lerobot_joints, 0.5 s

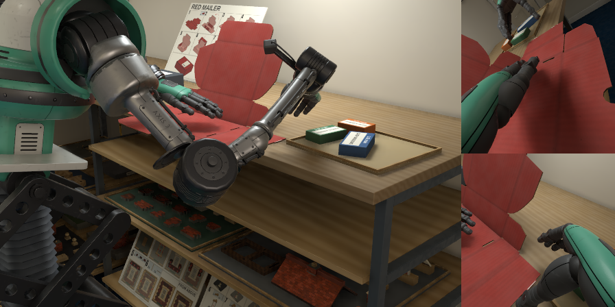R joints 24 43 7 108 85 -79 -2, 505 -248 884, -10 52 -85, 90 42 15, 96, tips 15 -8 124, 21 102 125, 4 103 125, -12 102 122, -28 102 103. L joints 27 34 -31 128 54 -68 -14, 421 14 816, 11 -21 -97, -41 88 -24, 29, tips 56 -104 75, 27 -143 98, 5 -152 103, -17 -145 97, -40 -124 85. Torso joints 175. Base. Camera -379 -1084 1205, 62 71 -32, 75 -66 -1
{"right_j1.pos": 23.5, "right_j2.pos": 43.3, "right_j3.pos": 7.1, "right_j4.pos": 107.6, "right_j5.pos": 84.9, "right_j6.pos": -78.8, "right_j7.pos": -2.5, "right_grip.pos": 100, "right_thumb_x.pos": 15.3, "right_thumb_y.pos": -8.3, "right_thumb_z.pos": 124.2, "right_index_x.pos": 21.0, "right_index_y.pos": 102.3, "right_index_z.pos": 125.3, "right_middle_x.pos": 3.9, "right_middle_y.pos": 102.6, "right_middle_z.pos": 124.9, "right_ring_x.pos": -12.4, "right_ring_y.pos": 102.2, "right_ring_z.pos": 121.6, "right_little_x.pos": -28.2, "right_little_y.pos": 102.3, "right_little_z.pos": 103.4, "left_j1.pos": 27.3, "left_j2.pos": 33.9, "left_j3.pos": -30.9, "left_j4.pos": 128.4, "left_j5.pos": 54.0, "left_j6.pos": -67.6, "left_j7.pos": -14.5, "left_grip.pos": 30, "left_thumb_x.pos": 55.9, "left_thumb_y.pos": -103.6, "left_thumb_z.pos": 74.7, "left_index_x.pos": 26.8, "left_index_y.pos": -142.9, "left_index_z.pos": 97.7, "left_middle_x.pos": 4.8, "left_middle_y.pos": -151.8, "left_middle_z.pos": 103.3, "left_ring_x.pos": -17.5, "left_ring_y.pos": -144.8, "left_ring_z.pos": 97.4, "left_little_x.pos": -39.9, "left_little_y.pos": -123.7, "left_little_z.pos": 84.5, "t1.pos": 175.4, "forward.pos": 0.0, "left.pos": 0.0, "turn_left.pos": 0.0}

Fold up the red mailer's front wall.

{"right_j1.pos": 15.4, "right_j2.pos": 46.3, "right_j3.pos": 12.3, "right_j4.pos": 116.3, "right_j5.pos": 82.9, "right_j6.pos": -79.3, "right_j7.pos": -5.8, "right_grip.pos": 98, "right_thumb_x.pos": 15.2, "right_thumb_y.pos": -7.8, "right_thumb_z.pos": 124.3, "right_index_x.pos": 21.0, "right_index_y.pos": 101.2, "right_index_z.pos": 125.7, "right_middle_x.pos": 3.9, "right_middle_y.pos": 101.0, "right_middle_z.pos": 124.9, "right_ring_x.pos": -12.4, "right_ring_y.pos": 102.3, "right_ring_z.pos": 121.7, "right_little_x.pos": -28.0, "right_little_y.pos": 101.1, "right_little_z.pos": 104.4, "left_j1.pos": 27.8, "left_j2.pos": 33.9, "left_j3.pos": -30.7, "left_j4.pos": 128.7, "left_j5.pos": 54.3, "left_j6.pos": -68.2, "left_j7.pos": -14.1, "left_grip.pos": 30, "left_thumb_x.pos": 56.0, "left_thumb_y.pos": -103.6, "left_thumb_z.pos": 74.7, "left_index_x.pos": 26.9, "left_index_y.pos": -143.2, "left_index_z.pos": 97.0, "left_middle_x.pos": 4.9, "left_middle_y.pos": -152.5, "left_middle_z.pos": 102.6, "left_ring_x.pos": -17.4, "left_ring_y.pos": -144.8, "left_ring_z.pos": 97.5, "left_little_x.pos": -40.1, "left_little_y.pos": -124.8, "left_little_z.pos": 83.6, "t1.pos": 175.4, "forward.pos": 0.1, "left.pos": 0.1, "turn_left.pos": 0.0}
